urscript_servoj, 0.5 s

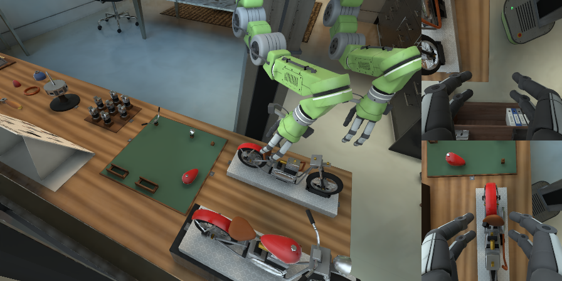R joints -17 14 54 35 95 157 -32, 542 -124 168, -14 -31 -94, -91 42 -1, 61, tips 18 -38 147, 18 38 147, -18 38 147, -18 -38 147. L joints -4 -21 76 57 60 -148 39, 478 168 168, 0 0 -100, -91 42 0, 70, tips 18 43 147, 18 -43 147, -18 -43 146, -18 43 147. Torso joints 779. Base. Camera 989 -327 689, -66 1 -75, -1 100 2
servoj([-0.2942, 0.2511, 0.9489, 0.6159, 1.6661, 2.7448, -0.5541]) # right
rq_move(132) # right
set_thumb([0.018, -0.038, 0.147]) # right
set_index([0.018, 0.038, 0.147]) # right
set_middle([-0.018, 0.038, 0.147]) # right
set_ring([-0.018, -0.038, 0.147]) # right
servoj([-0.0761, -0.3580, 1.3285, 1.0006, 1.0453, -2.5788, 0.6860]) # left
rq_move(114) # left
set_thumb([0.018, 0.043, 0.147]) # left
set_index([0.018, -0.043, 0.147]) # left
set_middle([-0.018, -0.043, 0.146]) # left
set_ring([-0.018, 0.043, 0.147]) # left
set_torso([0.779])
set_base([0.000, 0.000, 0.0000])

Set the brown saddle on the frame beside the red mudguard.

servoj([-0.2633, 0.2056, 0.9520, 0.7170, 1.7518, 2.7346, -0.5565]) # right
set_thumb([0.018, -0.037, 0.147]) # right
set_index([0.018, 0.039, 0.146]) # right
set_middle([-0.018, 0.039, 0.147]) # right
servoj([-0.0768, -0.3572, 1.3277, 1.0007, 1.0441, -2.5783, 0.6860]) # left
set_base([0.000, 0.000, 0.0001])
